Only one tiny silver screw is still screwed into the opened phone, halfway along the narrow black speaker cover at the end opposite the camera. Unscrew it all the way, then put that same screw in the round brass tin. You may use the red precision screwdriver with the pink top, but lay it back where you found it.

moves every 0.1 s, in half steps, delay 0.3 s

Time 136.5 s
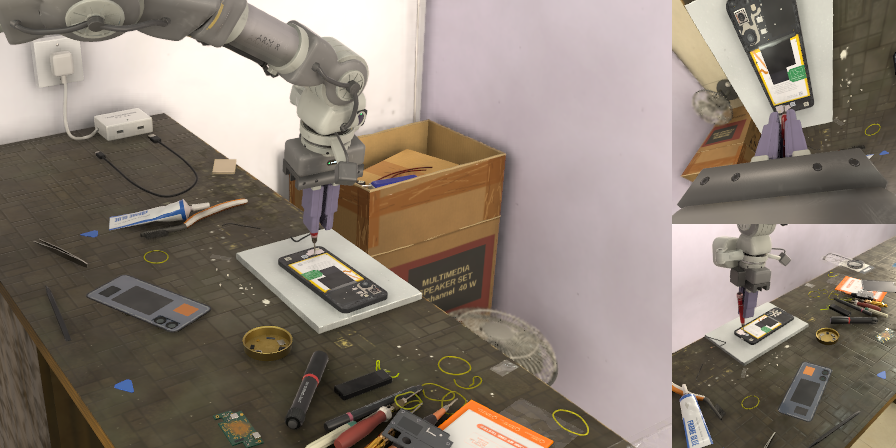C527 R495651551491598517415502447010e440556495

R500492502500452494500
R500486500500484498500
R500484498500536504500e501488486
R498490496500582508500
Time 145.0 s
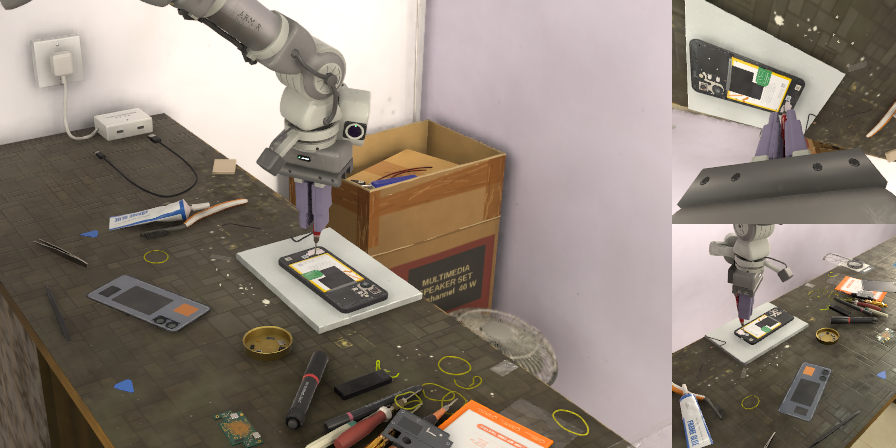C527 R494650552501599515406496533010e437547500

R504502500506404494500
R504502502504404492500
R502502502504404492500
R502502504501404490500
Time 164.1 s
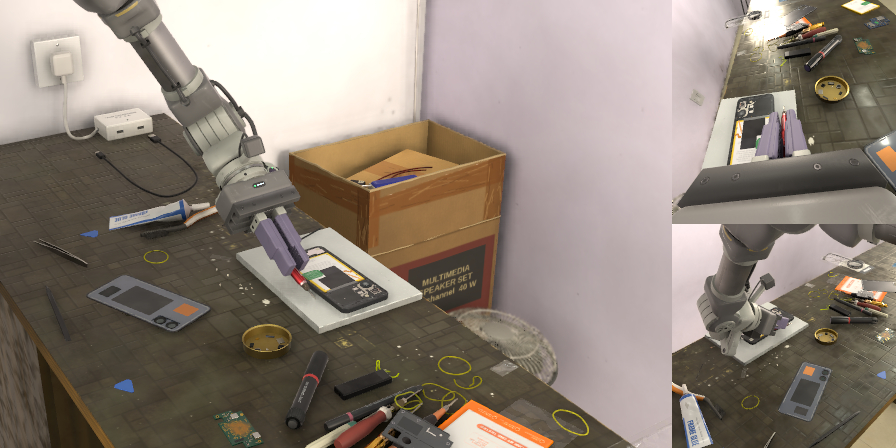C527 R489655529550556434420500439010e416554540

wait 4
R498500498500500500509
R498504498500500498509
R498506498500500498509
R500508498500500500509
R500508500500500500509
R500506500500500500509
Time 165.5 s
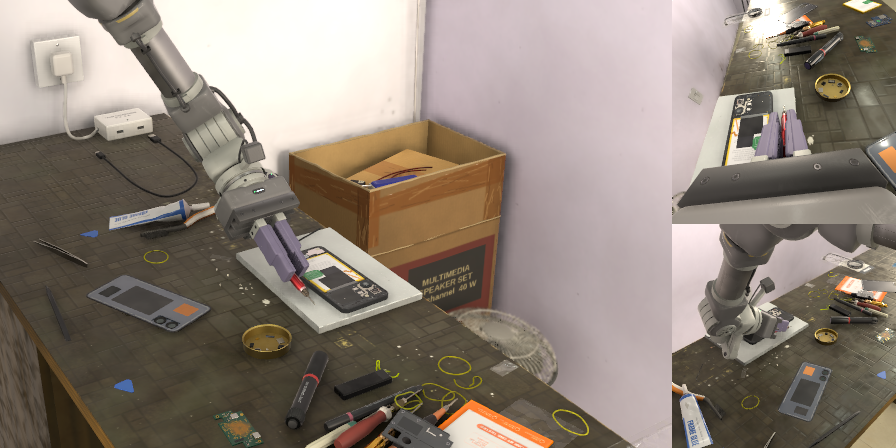C527 R489657529551556434421500439011e416556541

R498502500500500500509
R498502500500500500509
R498504500500500500509
R498506500500500500509
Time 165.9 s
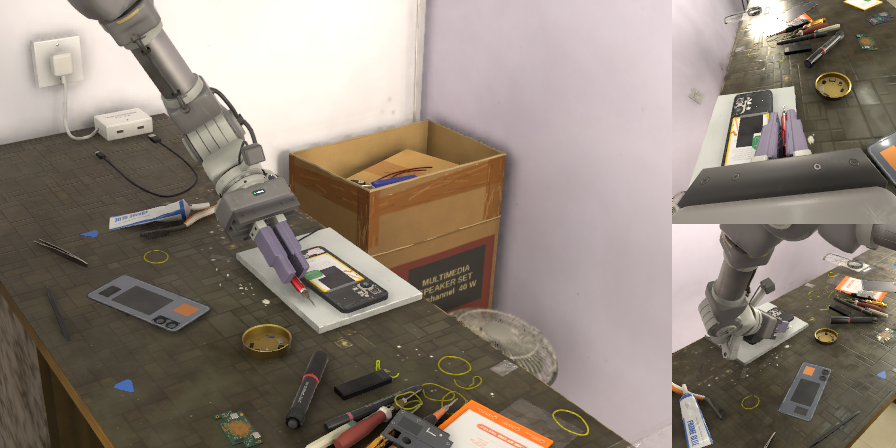C527 R489658529551556434421500439011e416556541

R498508500500500500509
R498510502500500500509
R498508502500500500509
R498508502500500500509
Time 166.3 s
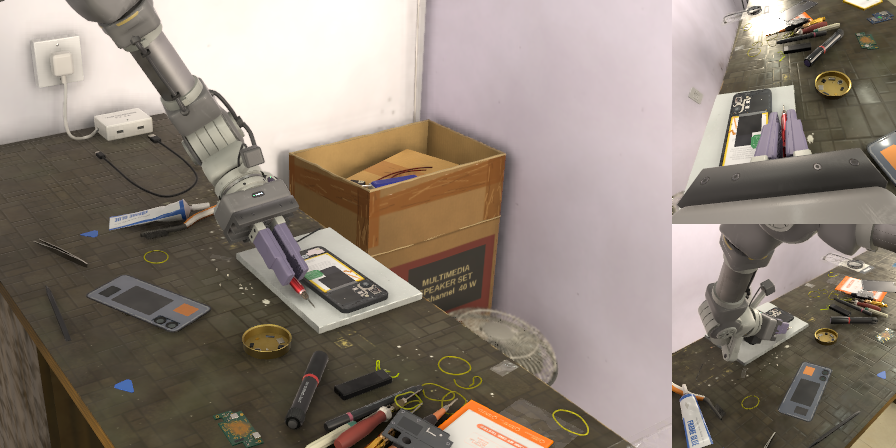C527 R488658529551556434421500439011e416557541

R500508500500500500509
R500508500500500500509
R500506500500500500509
R500504500500500500509
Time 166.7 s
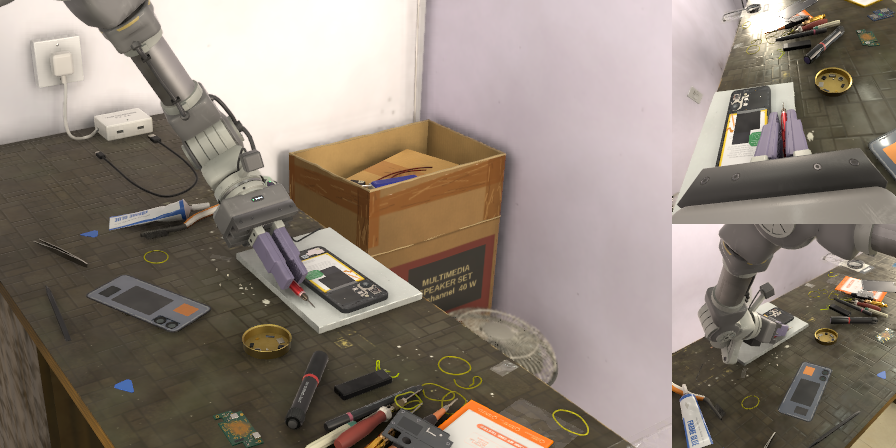C527 R488660529551556434421500439011e416559541

R500502500500500500509
R500500500500500500510
R500500500500500500504
hold
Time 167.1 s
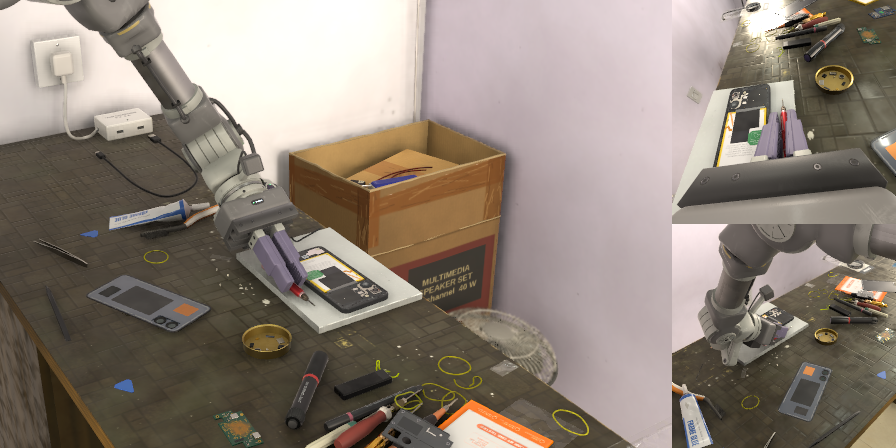C527 R488661529551555434421500439011e416560541

hold
hold
R500498498500500500497
hold
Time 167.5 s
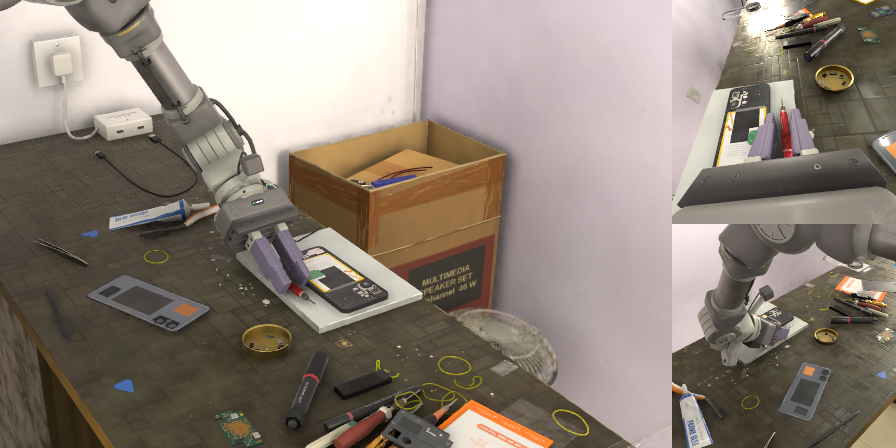C527 R488661529551555434421500439021e416560541

hold
R498500500
hold
R498500500500500500497
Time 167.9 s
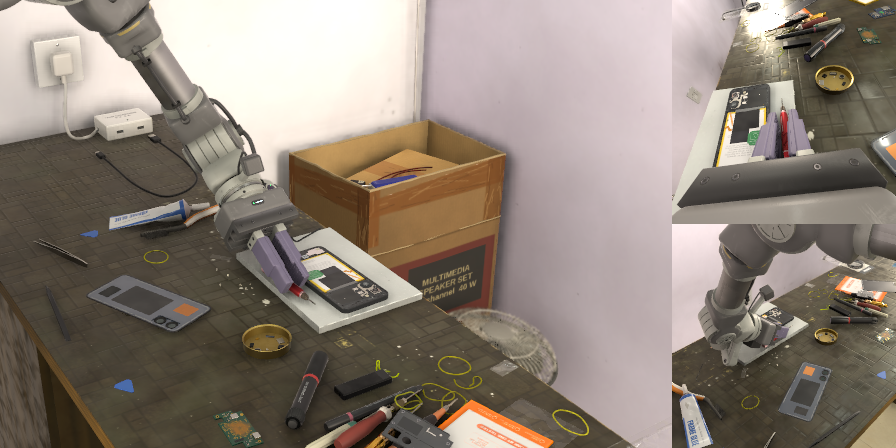C527 R488661529551555434421500439015e417560541

R498498500
R498498500500500500496
hold
hold
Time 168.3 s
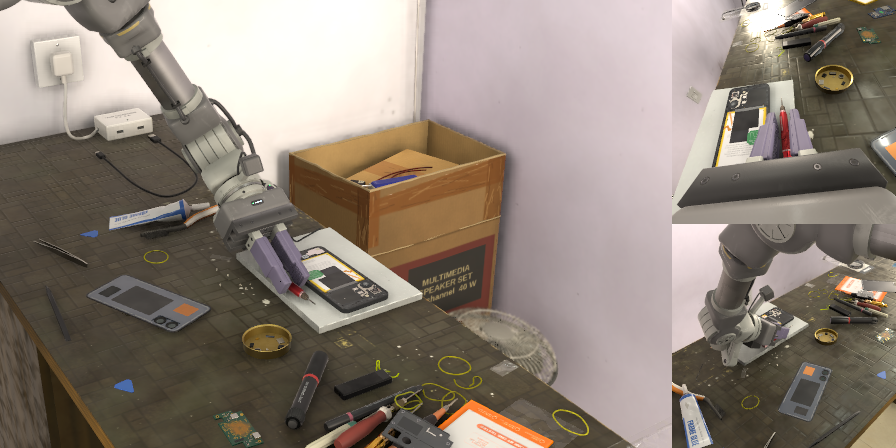C527 R488661529551555434421500439018e416560541

R500500500
hold
hold
R500492500
R500482500
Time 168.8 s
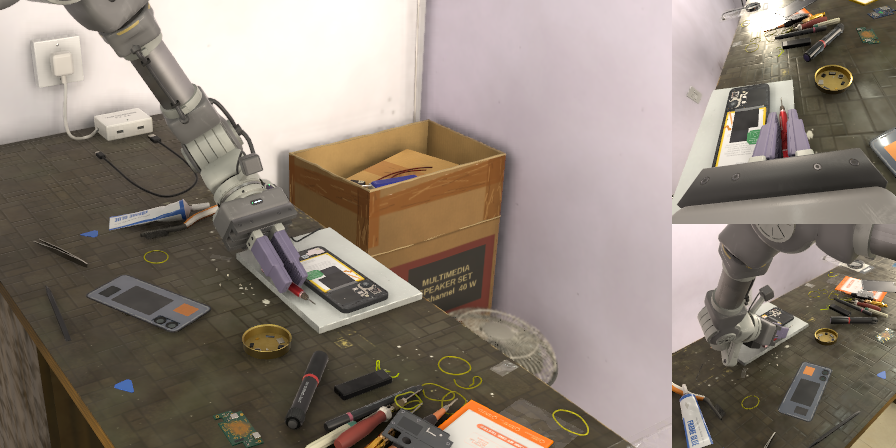C527 R488661529551555434421500439014e416560541

R498472500
R496466498502500500540
R490450499500500500540
R482436499500500500540e490434493
R470428502500500500540
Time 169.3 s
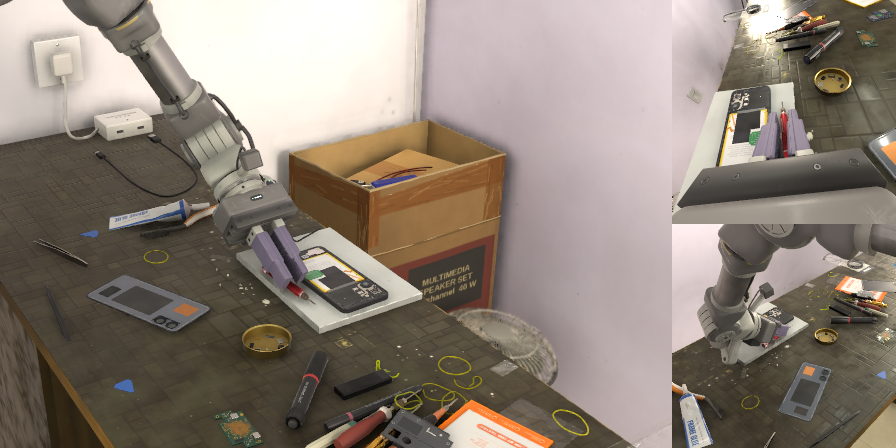C527 R488659529551555434421500439014e416558541

R462430502500500500540
R452436503500500500540
R444442503500502500539
R438448502
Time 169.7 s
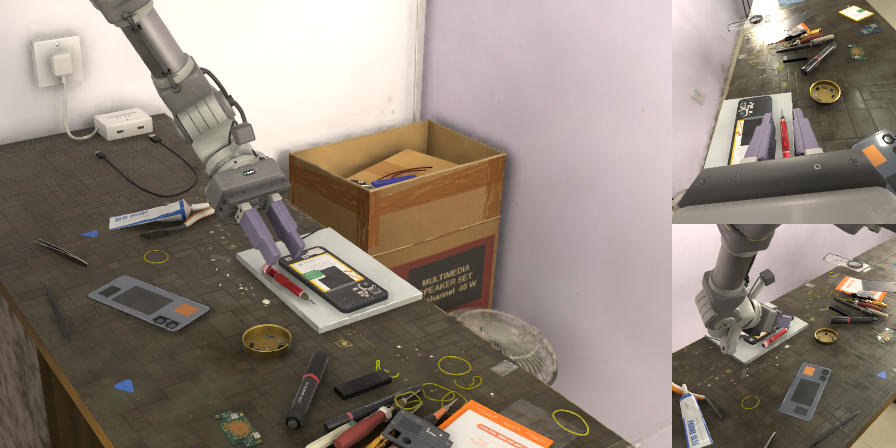C527 R485649529551556435421500439038e414547541

R440456501
R448466503
R462478502
R478488501
